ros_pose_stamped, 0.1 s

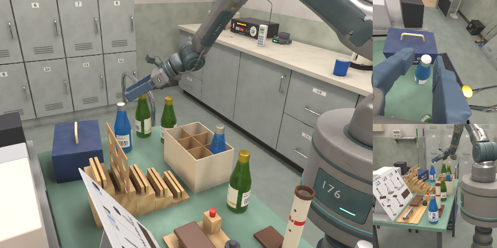R 408 -669 231, 69 -49 -53, -58 -81 0, 42. Base. Camera 840 244 628, -53 -71 -46, -81 58 3
pose: {position: {x: 0.4085, y: -0.6686, z: 0.2312}, orientation: {x: 0.833, y: -0.267, z: 0.461, w: 0.149}}
gripper: {position: 0.0417}
base: {forward: 0.0000, left: 0.0000, turn_left: 0.000}

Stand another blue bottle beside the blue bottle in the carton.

pose: {position: {x: 0.4113, y: -0.6713, z: 0.2229}, orientation: {x: 0.833, y: -0.267, z: 0.461, w: 0.150}}
base: {forward: 0.0001, left: -0.0001, turn_left: 0.000}
